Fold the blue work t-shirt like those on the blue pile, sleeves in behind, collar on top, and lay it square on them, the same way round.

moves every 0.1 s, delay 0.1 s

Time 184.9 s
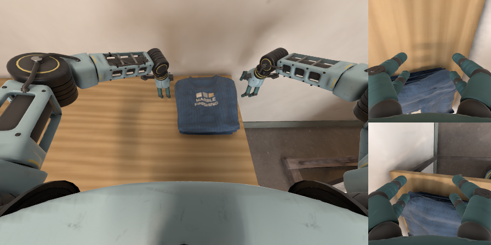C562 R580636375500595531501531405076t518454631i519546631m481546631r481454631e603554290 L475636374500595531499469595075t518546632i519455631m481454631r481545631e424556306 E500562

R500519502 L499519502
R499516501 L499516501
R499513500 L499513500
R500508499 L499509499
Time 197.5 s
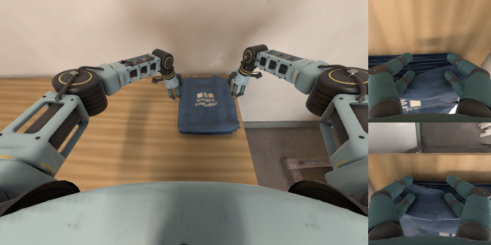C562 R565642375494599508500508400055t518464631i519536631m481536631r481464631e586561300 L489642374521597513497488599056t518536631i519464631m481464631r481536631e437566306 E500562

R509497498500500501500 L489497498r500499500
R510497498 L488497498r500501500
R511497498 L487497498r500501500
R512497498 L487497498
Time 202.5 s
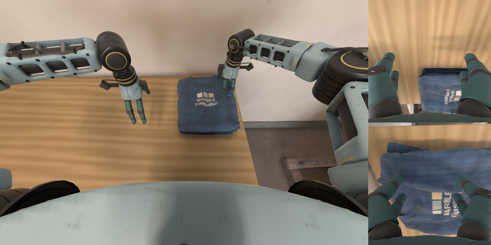C562 R549628371500600504501504400089t518448632i519553631m481553631r481447631e584552303 L458607326501600501499499600112t518566631i519434631m481434631r481566631e392541288 E500562

L498498492
hold
hold
hold
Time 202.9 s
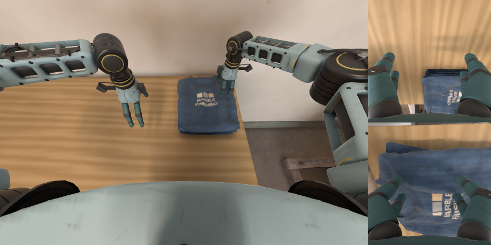C562 R549629371500600504501504400089t518448632i519553631m481553631r481447631e583552303 L457607323500600500499500600112t518566631i519434631m481434631r481566631e391541286 E500562

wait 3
R501500499 L501499500
hold
hold
L501500499
hold
hold
R500500498
R501502498
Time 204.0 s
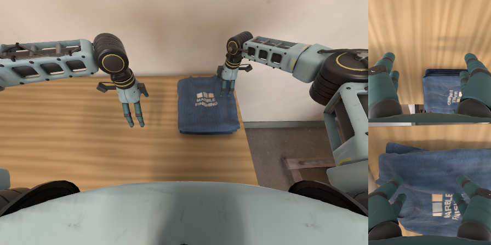C562 R549630371500600504501504400089t518448632i519553631m481553631r481447631e583552303 L457607323500600500499500600112t518566631i519434631m481434631r481566631e391541287 E500562

R501504498
R501505499
R500506499
R500506499 L500499499
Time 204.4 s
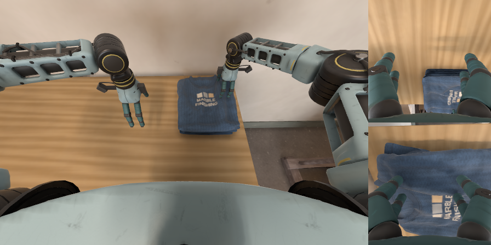C562 R549631371500600504501504400089t518448632i519553631m481553631r481447631e583553303 L457607323500600500499500600112t518566631i519434631m481434631r481566631e391541287 E500562

R500507498
R500507498
R501507499
R501508499499500500500
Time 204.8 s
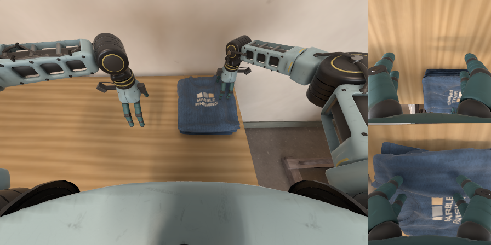C562 R549633370500600504501504400089t518448632i519553631m481553631r481447631e582554303 L457607323500600500499500600112t518566631i519434631m481434631r481566631e391541287 E500562

R500508499
R500508498
R500507499
R500507499
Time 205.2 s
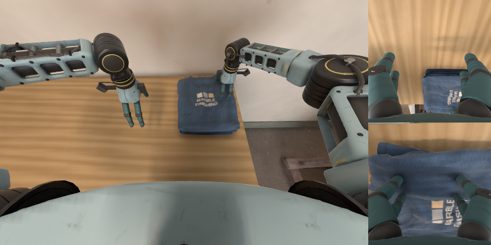C562 R549636370500600503501503400089t518448632i519553631m481553631r481447631e581556303 L457607323500600500499500600112t518566631i519434631m481434631r481566631e391541287 E500562

R500507499
R500508498
R500508498
R501507498
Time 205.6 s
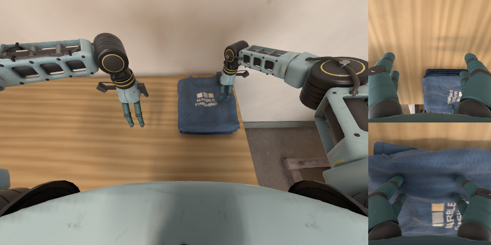C562 R549638371500600503501503400089t518448632i519553631m481553631r481447631e580557304 L457607323500600500499500600112t518566631i519434631m481434631r481566631e391541287 E500562

R501507499
R500506499
R500506499t501499499
hold
